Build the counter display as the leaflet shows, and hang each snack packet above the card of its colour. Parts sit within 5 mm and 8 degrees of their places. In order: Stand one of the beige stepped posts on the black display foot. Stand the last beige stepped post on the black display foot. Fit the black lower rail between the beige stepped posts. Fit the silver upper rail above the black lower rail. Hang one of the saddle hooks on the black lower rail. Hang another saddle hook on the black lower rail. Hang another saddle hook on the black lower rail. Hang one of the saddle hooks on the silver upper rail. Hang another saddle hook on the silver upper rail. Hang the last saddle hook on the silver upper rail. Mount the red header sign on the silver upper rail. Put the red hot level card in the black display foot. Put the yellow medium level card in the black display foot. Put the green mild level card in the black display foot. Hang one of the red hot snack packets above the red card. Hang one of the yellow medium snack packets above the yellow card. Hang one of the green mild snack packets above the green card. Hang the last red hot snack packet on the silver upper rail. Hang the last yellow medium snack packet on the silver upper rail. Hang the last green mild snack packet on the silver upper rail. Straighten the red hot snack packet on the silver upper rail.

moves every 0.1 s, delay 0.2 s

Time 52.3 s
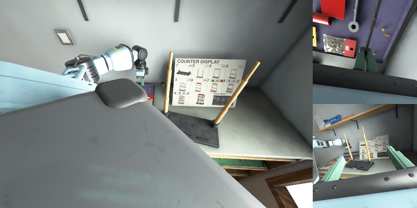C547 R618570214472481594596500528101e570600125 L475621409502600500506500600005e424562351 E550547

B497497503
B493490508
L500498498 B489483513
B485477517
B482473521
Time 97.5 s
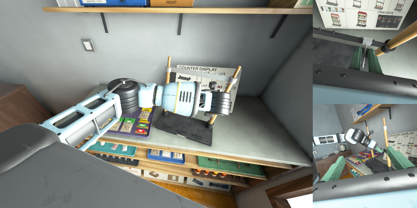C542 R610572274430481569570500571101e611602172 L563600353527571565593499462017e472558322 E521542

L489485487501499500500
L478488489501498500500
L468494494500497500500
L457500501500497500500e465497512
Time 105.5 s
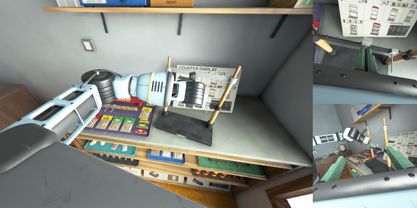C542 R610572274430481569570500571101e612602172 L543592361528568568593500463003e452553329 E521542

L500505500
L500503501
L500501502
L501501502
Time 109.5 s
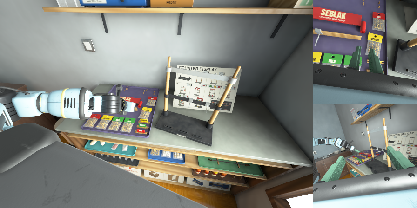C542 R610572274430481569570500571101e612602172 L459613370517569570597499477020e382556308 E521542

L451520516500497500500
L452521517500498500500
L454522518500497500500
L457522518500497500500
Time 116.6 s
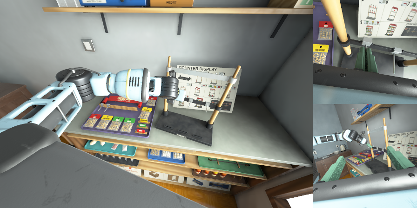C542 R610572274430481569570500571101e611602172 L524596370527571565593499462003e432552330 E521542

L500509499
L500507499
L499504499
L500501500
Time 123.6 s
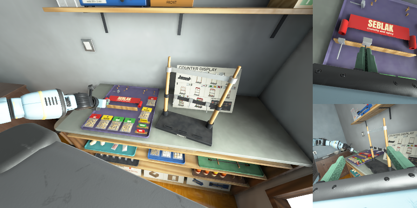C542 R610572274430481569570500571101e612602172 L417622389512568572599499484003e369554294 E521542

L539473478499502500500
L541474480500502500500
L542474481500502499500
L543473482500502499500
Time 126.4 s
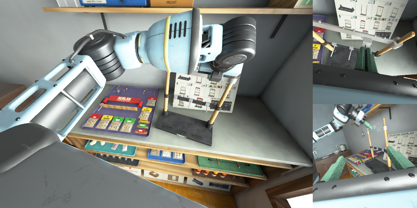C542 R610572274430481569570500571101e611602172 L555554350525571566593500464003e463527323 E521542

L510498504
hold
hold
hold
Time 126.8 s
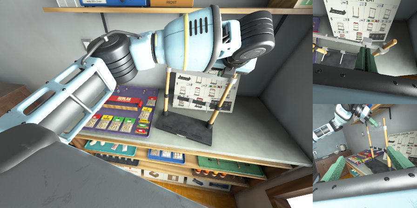C542 R610572274430481569570500571101e612602172 L563552353527571565592499462003e473527320 E521542

L499504501502499499500
L499507502
L500507501501499499500
L500505501
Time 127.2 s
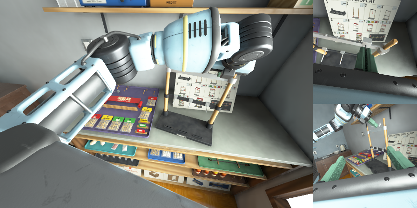C542 R610572274430481569570500571101e611602172 L563553353528570566593499462003e472527320 E521542

L500503501
L500501502
L501501502
L501501502
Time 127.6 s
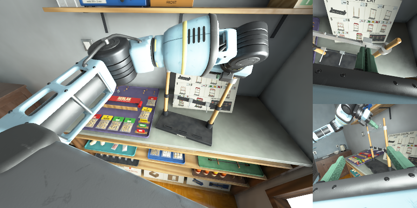C542 R610572274430481569570500571101e612602172 L563555353528569567593499463003e472528320 E521542

L501502501
L500504500
L500506500
L499508500
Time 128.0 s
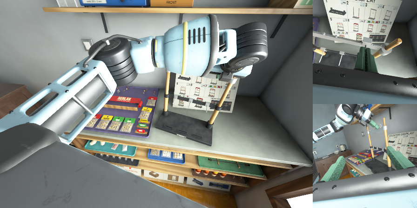C542 R610572274430481569570500571101e611602172 L563556354528569567593499463003e472529320 E521542

L499508499
L500507499
L500504499
hold
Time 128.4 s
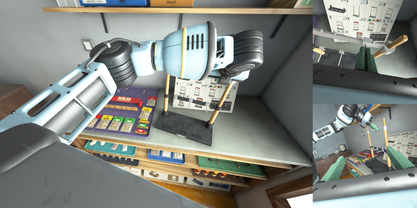C542 R610572274430481569570500571101e612602172 L563559354528569567593499463003e472530321 E521542

hold
hold
L500501501500500500514
hold
L500500500
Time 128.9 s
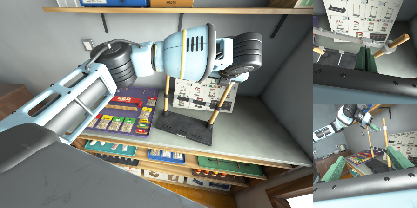C542 R610572274430481569570500571101e612602172 L563560354528569567593499463003e472531321 E521542

hold
L500498498
L498495496
L496491492e496490500
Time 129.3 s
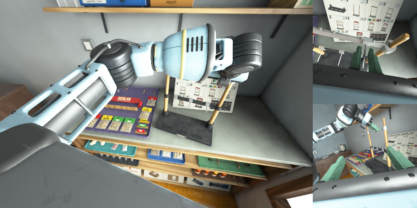C542 R610572274430481569570500571101e612602172 L563560354528569567593499463017e472531321 E521542

L492486487
L484486485499499500500
L473488487
L462496492498498501500
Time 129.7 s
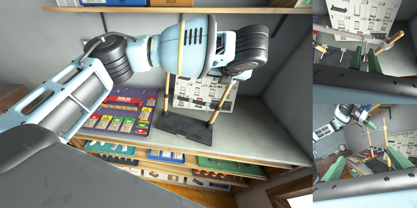C542 R610572274430481569570500571101e611602172 L560555349528569567593499463017e470527321 E521542

L453503497497497501500
L448508501497497501500
L446512503498498501500
L447514506498498501500
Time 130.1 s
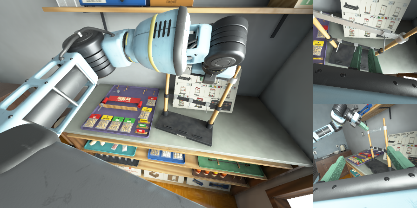C542 R610572274430481569570500571101e611602172 L542554346525571566594498466017e457526325 E521542

L447516508498498501500
L448518509498498501500e449510500
L449518510498498501500e450510496
L449518510498498501500e450512493
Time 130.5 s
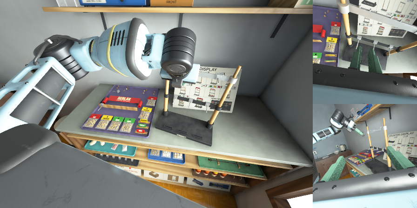C542 R610572274430481569570500571101e611602172 L519560348523573565595498469017e435530328 E521542

L450520511498498501500
L451521512498498501500
L450520512498498501500
L450521512498498501500
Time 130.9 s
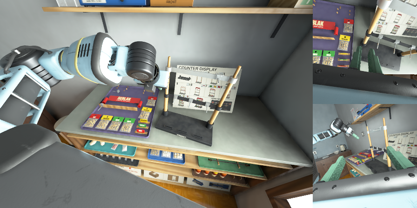C542 R610572274430481569570500571101e611602172 L497569353520575563596498471017e413535325 E521542

L451521513
L452522513499498500500
L452523514498498500500
L453523514498499501503
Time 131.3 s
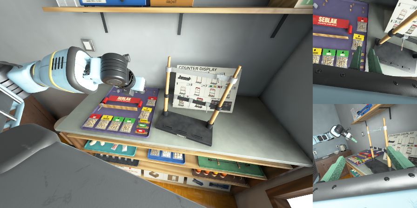C542 R610572274430481569570500571101e611602172 L475578358518576562596498474017e392542316 E521542

L453523514499498501500
L453524515499498501500
L453524515499498500500
L454525515499499500500
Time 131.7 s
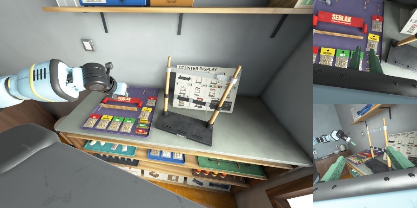C542 R610572274430481569570500571101e611602172 L455588365516578561597498477020e377547303 E521542

L454526515498499501500
L455526516498498501500
L456527516499498500500
L456528517499498500500
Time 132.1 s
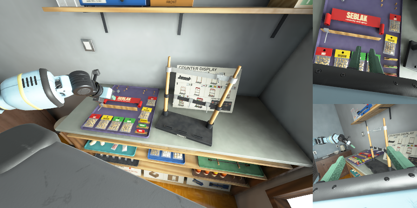C542 R610572274430481569570500571101e612602172 L437598371515579559598498478020e368549292 E521542

L457528517498498501500
L458529518498498501500
L460530518498498500500
L462531519498498500500
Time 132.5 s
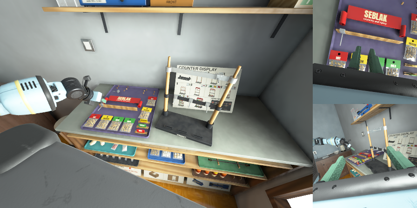C542 R610572274430481569570500571101e612602172 L415612379512581558598498481020e365550287 E521542

L465532518498498501500e507503511
L472527516499498501500
L482518512
L490513506499499501500
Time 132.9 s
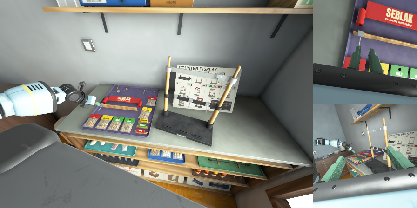C542 R610572274430481569570500571101e612602172 L401624387511582556599498484020e367552290 E521542

hold
hold
L500500500
hold
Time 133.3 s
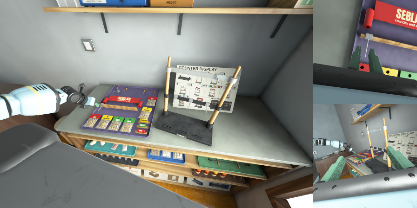C542 R610572274430481569570500571101e612602172 L395630391509583555599499486020e369554294 E521542

L501502501
L502504502
L503509504
L504513506
L505515507
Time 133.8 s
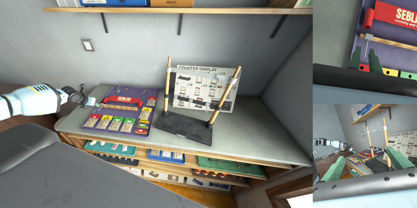C542 R610572274430481569570500571101e612602172 L396631391509583555599499486020e370554294 E521542

L504514507501500499500
L503512507
L501510506
L501508505
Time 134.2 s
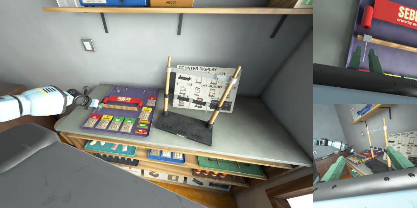C542 R610572274430481569570500571101e611602172 L398637394509583556599498486020e373557298 E521542

L500505504
L501503502
hold
L500501500
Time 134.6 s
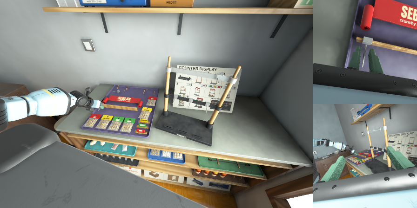C542 R610572274430481569570500571101e612602172 L398640397510582556599498486020e375559301 E521542

hold
L500500500500501500480
hold
hold
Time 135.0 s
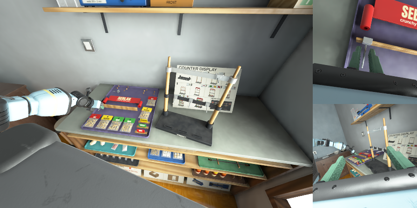C542 R610572274430481569570500571101e612602172 L398641397510582556599498486020e375559301 E521542

hold
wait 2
L500496500
L500490500
L500482500
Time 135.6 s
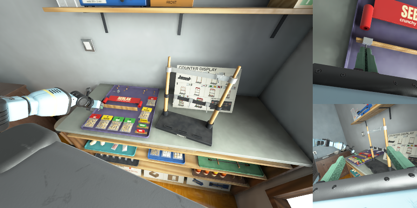C542 R610572274430481569570500571101e612602172 L398640397510582556599498485003e375559301 E521542

L501477499
L506473494
L513471487
L521469481500502500500
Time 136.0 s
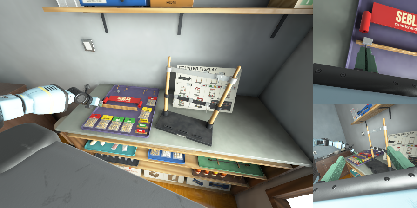C542 R610572274430481569570500571101e612602172 L398633397510582556599498485003e373556299 E521542

L529469477
L534470476499502500500
L538471477499503500500
L541472479
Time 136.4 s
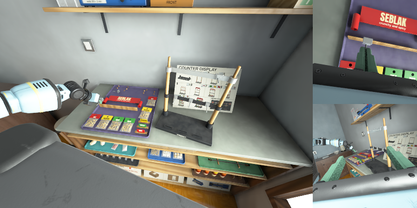C542 R610572274430481569570500571101e612602172 L407620389511582556599498483003e368552293 E521542

L542472480500502500500
L543472481500502500500e505494508
L544472483499502500500e508493513
L544473484499502500500e512494517
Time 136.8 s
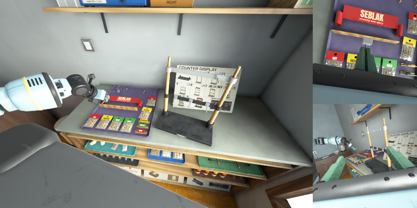C542 R610572274430481569570500571101e612602172 L422609380512582555598499480003e367551291 E521542

L544475484499502500500e514495519
L545473485500502499500e517493521
L545475486
L546475487500502500500
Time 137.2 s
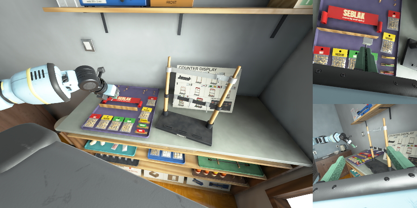C542 R610572274430481569570500571101e612602172 L443596371514583554597499477003e372548298 E521542

L547475487
L546475488499502500500
L547475489499502500500e533484525
L547476489500502500500
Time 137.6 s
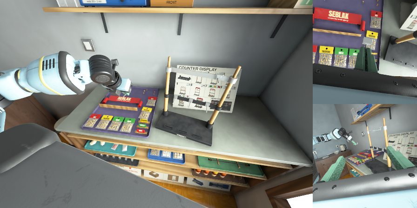C542 R610572274430481569570500571101e612602172 L461586365516583554597498474003e383544309 E521542

L547477489500502500500
L548477491500502500500
L548477492500502500500
L548478493500502500500
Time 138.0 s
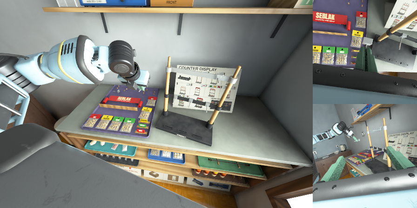C542 R610572274430481569570500571101e612602172 L484574360517583553596498472003e399538320 E521542

L549479493500502499500e546483510
L550480495500502499500e547483507
L550480497500503500500e548485504
L550481499500503500500
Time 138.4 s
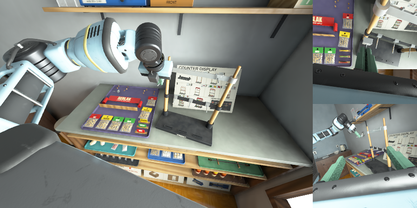C542 R610572274430481569570500571101e612602172 L505564356518584552595498469003e419531326 E521542

L550483502500502499500
L548487506500502499500
L544490509500503500500
L533493509500503500500
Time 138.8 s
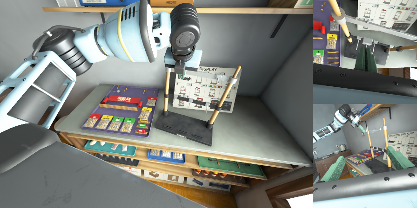C542 R610572274430481569570500571101e611602172 L527556356520584550594498466003e441525327 E521542

L521497507
L509499504501501499500
L502500502
hold
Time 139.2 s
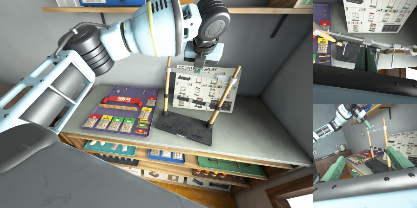C542 R610572274430481569570500571101e611602172 L542552359522584549593498462003e456524325 E521542

hold
L500504501
L500506502500499500500
L500506502
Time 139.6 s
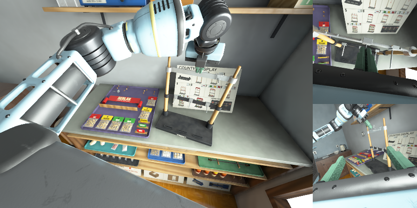C542 R610572274430481569570500571101e612602172 L543552360523584550592498462003e457524325 E521542

L500505500
L501504500
L501501502
L501500502
